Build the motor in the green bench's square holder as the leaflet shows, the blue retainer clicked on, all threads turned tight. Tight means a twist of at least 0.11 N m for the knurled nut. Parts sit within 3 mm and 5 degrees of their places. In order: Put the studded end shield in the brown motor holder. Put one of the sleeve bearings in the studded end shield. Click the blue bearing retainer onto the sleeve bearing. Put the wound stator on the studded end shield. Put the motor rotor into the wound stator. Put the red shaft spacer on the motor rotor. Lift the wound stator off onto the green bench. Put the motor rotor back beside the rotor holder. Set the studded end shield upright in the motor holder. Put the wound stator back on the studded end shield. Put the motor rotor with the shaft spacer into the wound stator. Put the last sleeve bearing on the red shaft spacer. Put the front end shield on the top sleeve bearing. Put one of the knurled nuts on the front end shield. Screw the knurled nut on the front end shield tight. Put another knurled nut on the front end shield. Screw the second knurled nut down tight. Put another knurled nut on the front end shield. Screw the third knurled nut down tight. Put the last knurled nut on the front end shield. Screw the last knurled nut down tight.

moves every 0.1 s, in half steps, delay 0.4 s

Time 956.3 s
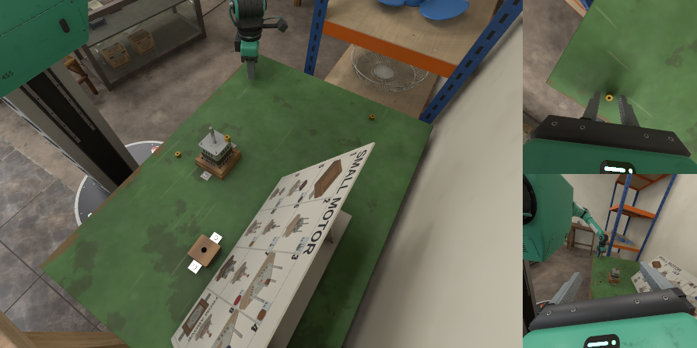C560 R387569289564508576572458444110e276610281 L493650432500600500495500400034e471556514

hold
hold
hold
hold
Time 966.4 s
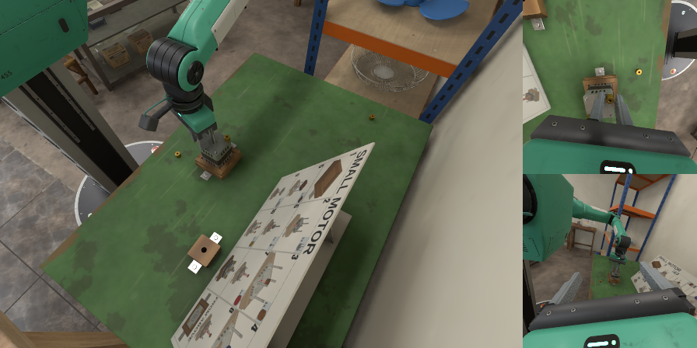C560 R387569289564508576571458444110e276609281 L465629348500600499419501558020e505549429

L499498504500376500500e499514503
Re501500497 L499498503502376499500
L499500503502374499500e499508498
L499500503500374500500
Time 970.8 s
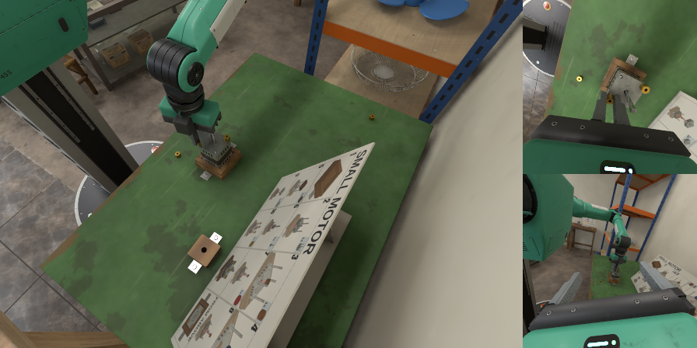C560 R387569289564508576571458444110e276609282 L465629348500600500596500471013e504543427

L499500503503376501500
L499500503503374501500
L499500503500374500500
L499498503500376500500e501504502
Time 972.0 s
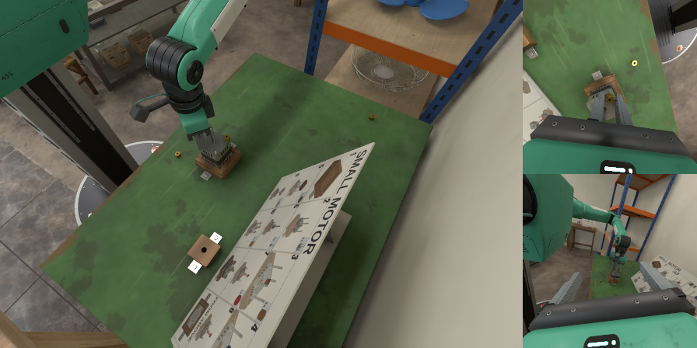C560 R387569289564508576571458444110e276609282 L465628348500600499442501582020e505548429

L499498504500376500500e501506502
L499498503502376499500
L499498503502376499500
L501498502502374499500
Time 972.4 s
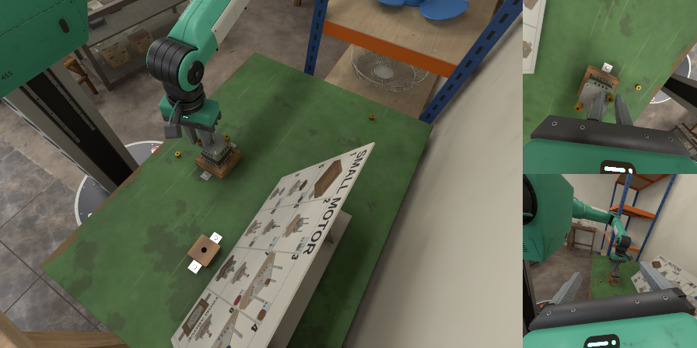C560 R387569289564508576571458444110e276610281 L465629348500600499400500506020e505551430

L501500504500374500500
L499500503500376500500e501508504
Re502498499 L499500503500376500500
L498498501502392499480e500512500
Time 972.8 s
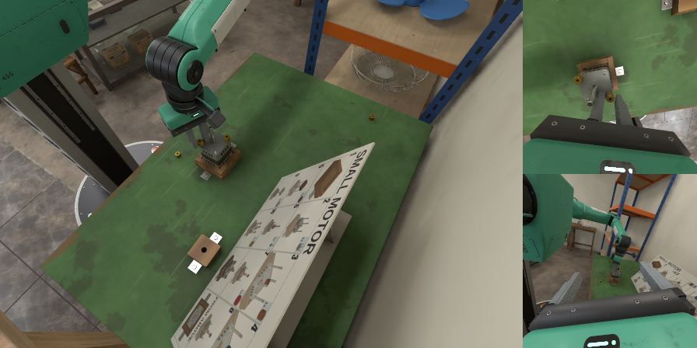C560 R387569289564508576571458444110e276610281 L465629348500600500433500426020e505553430

L501496502500474500500
L498502505500566500500
L499500504500616500500e501486497
L499500504500626500500
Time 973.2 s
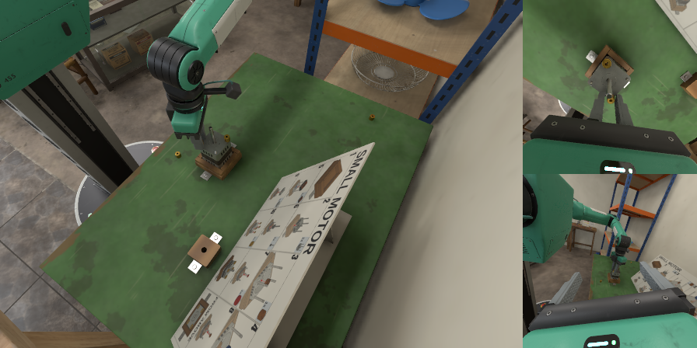C560 R387569289564508576571458444110e277610281 L465629348500600499516499401020e505555431

L499500504498628501500e501482496
Re499498498 L499500504498628501500
L499500504497626499500
L499500504497626499500
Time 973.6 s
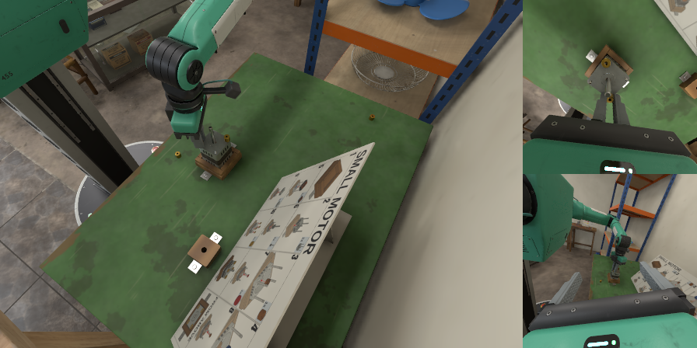C560 R387569289564508576571458444110e277610281 L465629348500600500473500404012e505554430

L499500504500626500500
L499500504500626500500
L499500504500626500500e501490496
Re501498497 L499500504498626501500
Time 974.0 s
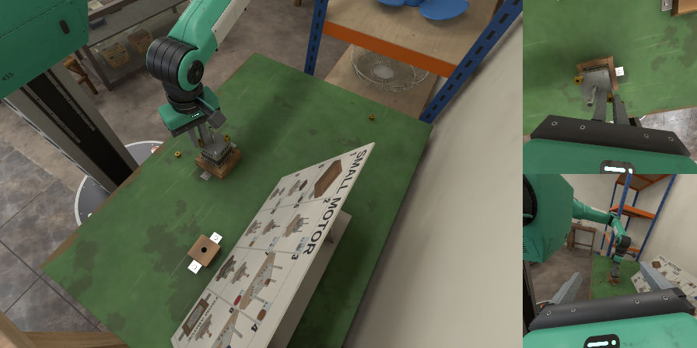C560 R387569289564508576571458444110e276610281 L465629348500600499408500461012e505551430

L499500504498626501500e498488494
L499500504498626501500
L499500504500626500500
L499500504499626498500e501486496
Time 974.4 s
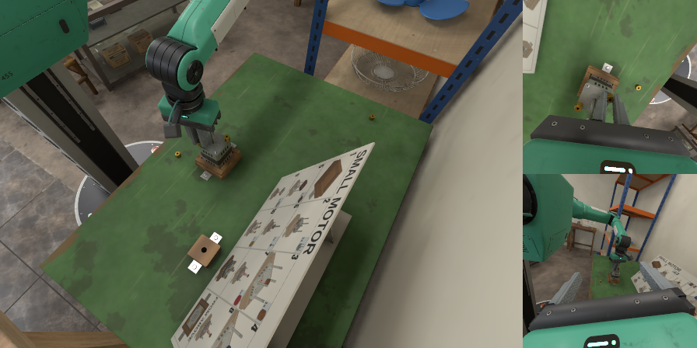C560 R387569289564508576571458444110e276609282 L465629348500600499419501558012e505549429

Re501496502 L499500504497624499500
L499500503498624501500
L499500503500624500500
L499500503500626500500e501486496
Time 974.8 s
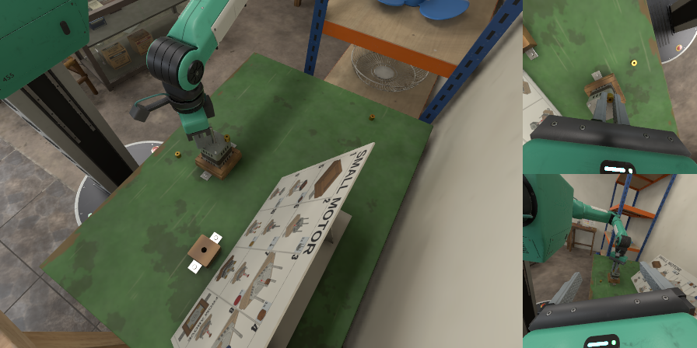C560 R387569289564508576571458444110e276610281 L465629348500600499495501600012e505547429

L499500504497626499500
L499500503497624499500
L499500503499624498500
L499500503500618500500
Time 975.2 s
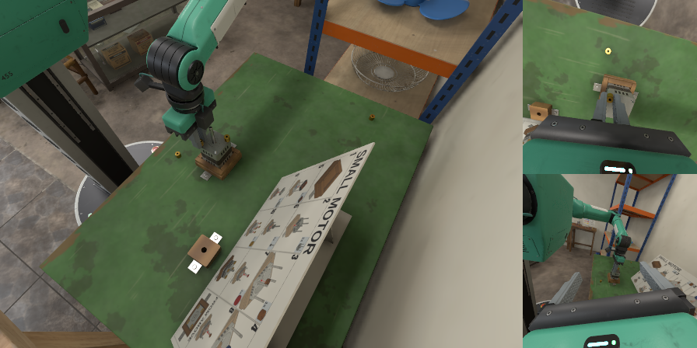C560 R387569289564508576571458444110e276610281 L465629348500600500567500574012e505545428

L499498503500576500500
hold
L499498504500504500500
hold
